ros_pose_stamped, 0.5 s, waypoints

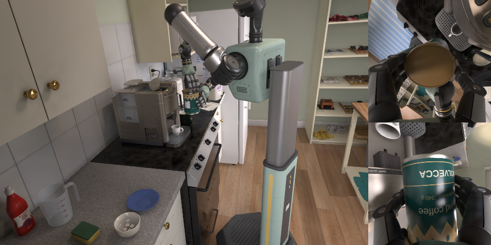R 438 70 261, 10 91 -41, -99 11 -1, 92, tips 0 -55 145, 23 53 147, 0 55 146, -23 53 147. L 440 74 351, -17 10 -98, 88 -44 -20, 101, tips 0 61 145, 23 -54 147, 0 -58 146, -23 -54 147. Base. Camera -551 1174 790, 64 -65 -41, -74 -67 -9
right_pose: {position: {x: 0.4384, y: 0.0705, z: 0.2611}, orientation: {x: -0.560, y: 0.624, z: 0.361, w: 0.408}}
right_gripper: {position: 0.0922}
right_thumb: {thumb_x: 0.0000, thumb_y: -0.0552, thumb_z: 0.1449}
right_index: {index_x: 0.0230, index_y: 0.0535, index_z: 0.1466}
right_middle: {middle_x: 0.0000, middle_y: 0.0547, middle_z: 0.1463}
right_ring: {ring_x: -0.0230, ring_y: 0.0527, ring_z: 0.1466}
left_pose: {position: {x: 0.4399, y: 0.0736, z: 0.3515}, orientation: {x: -0.846, y: -0.524, z: 0.047, w: 0.089}}
left_gripper: {position: 0.1012}
left_thumb: {thumb_x: 0.0000, thumb_y: 0.0609, thumb_z: 0.1454}
left_index: {index_x: 0.0230, index_y: -0.0537, index_z: 0.1475}
left_middle: {middle_x: 0.0000, middle_y: -0.0580, middle_z: 0.1465}
left_ring: {ring_x: -0.0230, ring_y: -0.0536, ring_z: 0.1471}
base: {forward: 0.0000, left: 0.0000, turn_left: 0.000}

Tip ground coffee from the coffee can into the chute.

right_pose: {position: {x: 0.4390, y: 0.0704, z: 0.2613}, orientation: {x: -0.559, y: 0.625, z: 0.361, w: 0.408}}
right_gripper: {position: 0.0773}
right_thumb: {thumb_x: 0.0000, thumb_y: -0.0169, thumb_z: 0.1400}
right_index: {index_x: 0.0230, index_y: 0.0311, index_z: 0.1458}
right_middle: {middle_x: 0.0000, middle_y: 0.0322, middle_z: 0.1456}
right_ring: {ring_x: -0.0230, ring_y: 0.0292, ring_z: 0.1455}
left_pose: {position: {x: 0.4327, y: 0.0785, z: 0.3438}, orientation: {x: -0.849, y: -0.527, z: 0.005, w: 0.027}}
left_gripper: {position: 0.0860}
left_thumb: {thumb_x: 0.0000, thumb_y: 0.0233, thumb_z: 0.1436}
left_index: {index_x: 0.0230, index_y: -0.0371, index_z: 0.1475}
left_middle: {middle_x: 0.0000, middle_y: -0.0342, middle_z: 0.1466}
left_ring: {ring_x: -0.0230, ring_y: -0.0367, ring_z: 0.1470}
base: {forward: 0.0000, left: 0.0001, turn_left: 0.000}
